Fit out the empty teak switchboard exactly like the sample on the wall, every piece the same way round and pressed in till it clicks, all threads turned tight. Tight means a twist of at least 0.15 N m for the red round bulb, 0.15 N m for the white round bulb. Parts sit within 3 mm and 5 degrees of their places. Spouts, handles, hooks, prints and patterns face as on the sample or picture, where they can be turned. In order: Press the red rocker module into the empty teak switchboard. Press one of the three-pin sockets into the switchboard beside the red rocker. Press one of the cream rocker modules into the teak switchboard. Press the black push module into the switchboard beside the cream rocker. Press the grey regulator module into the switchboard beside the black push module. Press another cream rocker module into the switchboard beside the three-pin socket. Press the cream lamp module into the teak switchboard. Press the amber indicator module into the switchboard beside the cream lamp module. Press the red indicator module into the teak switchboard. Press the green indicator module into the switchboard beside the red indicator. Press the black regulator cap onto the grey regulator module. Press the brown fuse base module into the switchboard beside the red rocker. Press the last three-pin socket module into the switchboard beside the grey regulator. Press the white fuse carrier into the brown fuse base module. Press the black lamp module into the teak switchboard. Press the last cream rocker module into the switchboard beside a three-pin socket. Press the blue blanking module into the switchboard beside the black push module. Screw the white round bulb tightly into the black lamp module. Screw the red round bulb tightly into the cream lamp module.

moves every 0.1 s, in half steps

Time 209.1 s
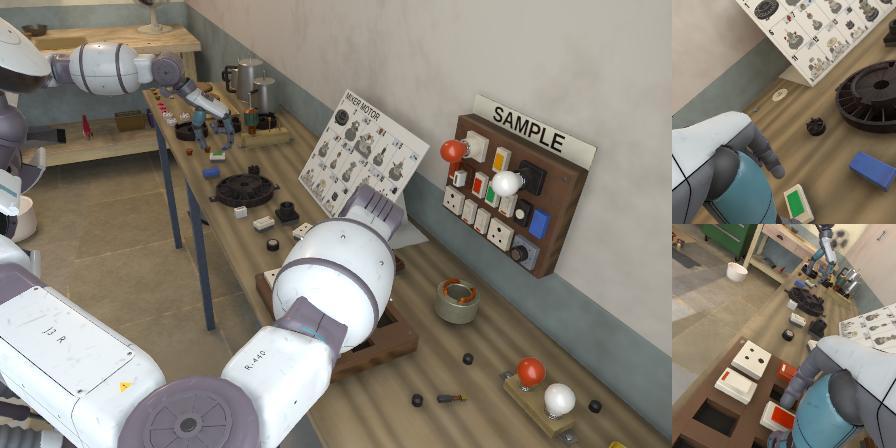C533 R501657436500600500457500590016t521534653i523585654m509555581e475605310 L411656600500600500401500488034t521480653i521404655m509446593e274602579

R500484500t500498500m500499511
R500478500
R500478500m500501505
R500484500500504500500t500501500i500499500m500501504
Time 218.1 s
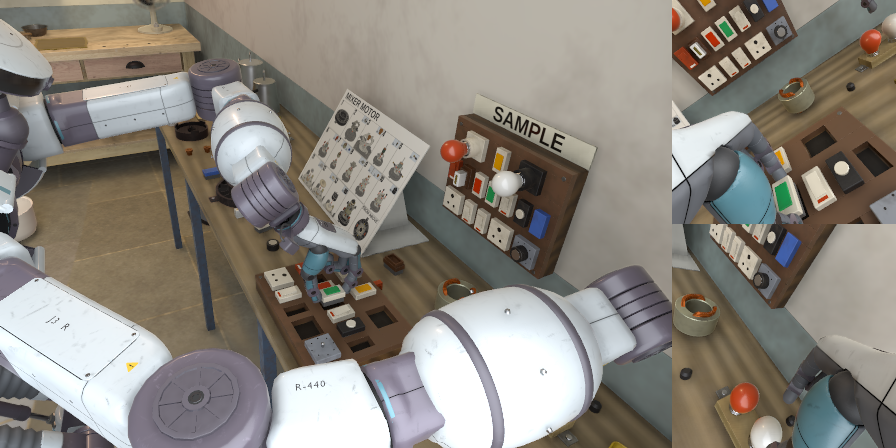C533 R595643374500600500554500584032t521521653i521594655m509554593e478600314 L504653428500600500411500454025t522473653i522412655m509445579e436589522

hold
L502502501500498500500
L502504501500496500500
L500508500
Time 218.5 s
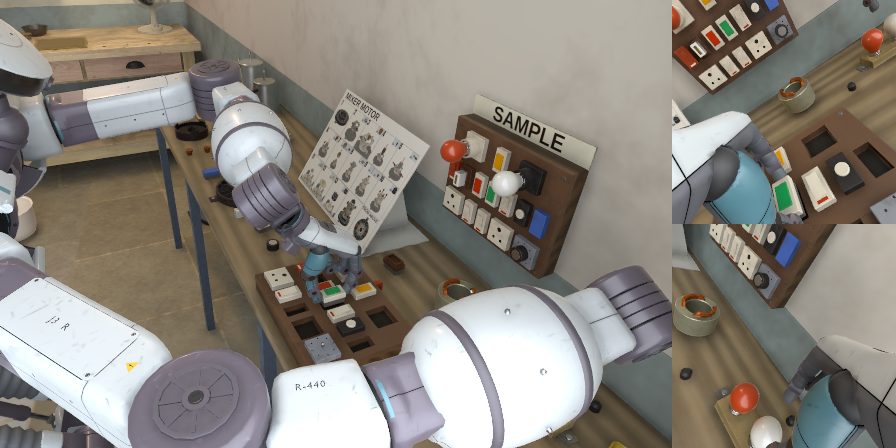C533 R595643374500600500554500584032t521521653i521594655m509554593e478600314 L505653428500600500412500453025t522473653i522412655m509445579e436589522

L499510502
L499512502
L500512500
L500512500
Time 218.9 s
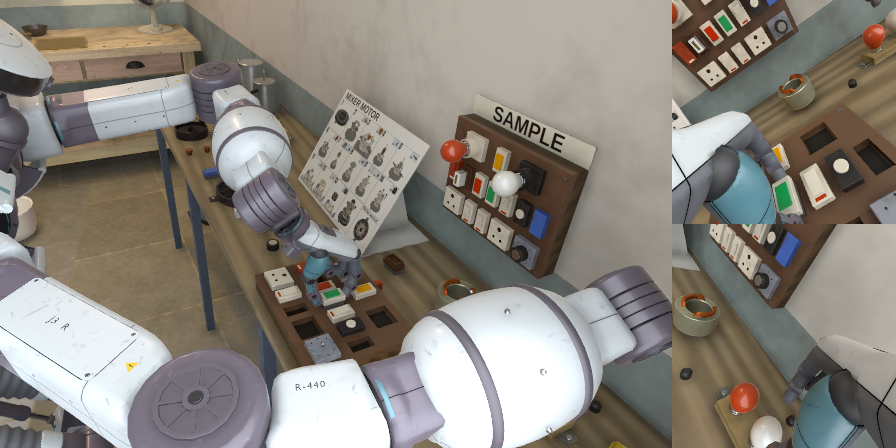C533 R595643374500600500554500584032t521521653i521594655m509554593e478600314 L504655428500600500412500453025t522473653i522412655m509445579e436591522

L500512500t501489499i501511498
Lt500496500i500504500
Lt500501500i500499500
hold
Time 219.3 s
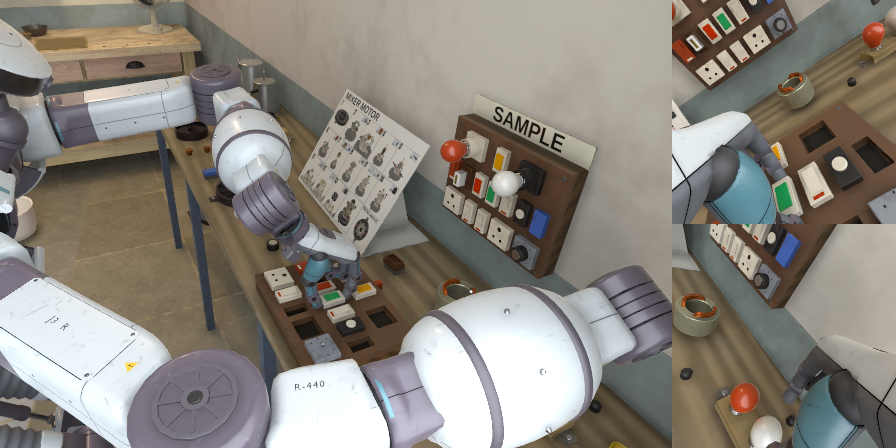C533 R594643374500600500554500584032t521521653i521594655m509554593e478600314 L504657428500600500412500453026t521474653i522412655m509445579e436592522

Li500499500
Lt500501500i500499500
Lt500503500i500496500
Lt500504500i499495500
Lt500504500i499495500
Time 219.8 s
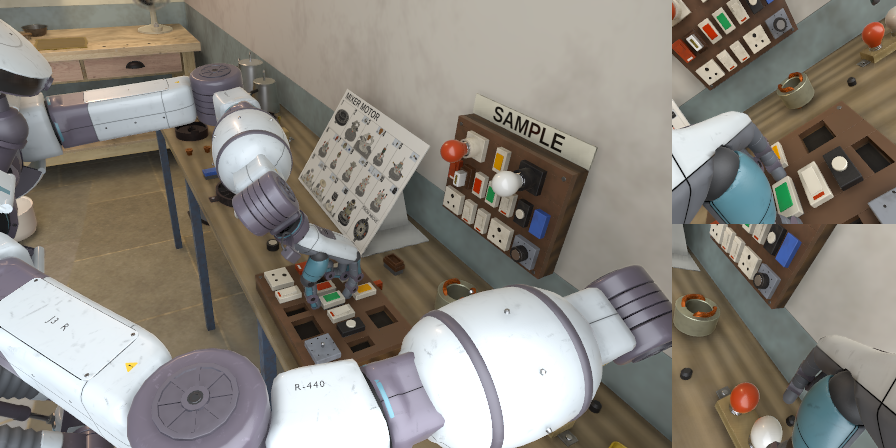C533 R594643374500600500554500584032t521521653i521594655m509554593e478600314 L504657428500600500412500453030t521477653i522409655m509445579e436592522

Lt500504500
Li500496500
L500500500
L500498500
L502488501i500498500
